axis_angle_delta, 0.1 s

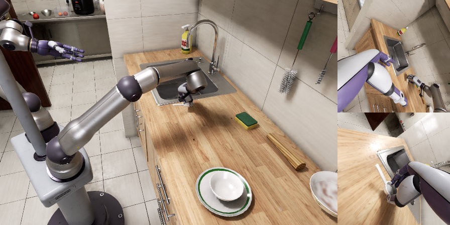R 642 -314 59, 34 -2 -94, 20 98 5, 30, tips 17 26 137, 24 73 138, 5 74 138, -13 68 134. L 263 84 312, 47 -87 -17, -75 -49 44, 106, tips 17 12 136, 28 -115 137, 5 -116 138, -18 -116 134. Camera -81 -943 738, 54 58 -62, 74 -68 1

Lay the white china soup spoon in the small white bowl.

right position: 0.0 0.0 0.0; rotation: 0.45 0.82 0.34 0.1; gripper: 1.6; thumb: 0.1 1.3 -0.3; index: -0.1 -0.8 -0.2; middle: 0.0 -0.5 -0.2; ring: 0.0 0.0 0.0
